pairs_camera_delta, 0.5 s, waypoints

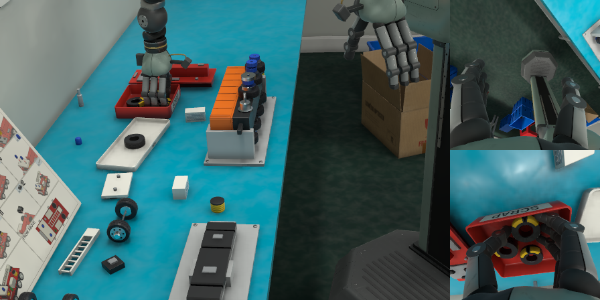R -170 -134 1883, 6 87 48, -27 48 -84, 50, tips 0 -33 145, 23 25 146, 0 35 147, -23 26 146. L 270 -154 1246, 7 87 49, -49 -39 78, 126, tips 0 76 145, 23 -74 147, 0 -74 147, -23 -74 147. Base. Camera 808, -7 -87 -49

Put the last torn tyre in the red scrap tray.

R: position x=-1 y=-20 z=-10 rotation rx=+0.0 ry=+0.0 rz=-0.1 grip=+12 thumb thumb_x=+0 thumb_y=-6 thumb_z=+0 index index_x=+0 index_y=+9 index_z=+1 middle middle_x=+0 middle_y=+5 middle_z=+0 ring ring_x=+0 ring_y=+9 ring_z=+1 | L: position x=+0 y=+0 z=+0 rotation rx=+0.1 ry=+0.0 rz=+0.0 | base forward=+0 left=+0 turn_left=+0.0
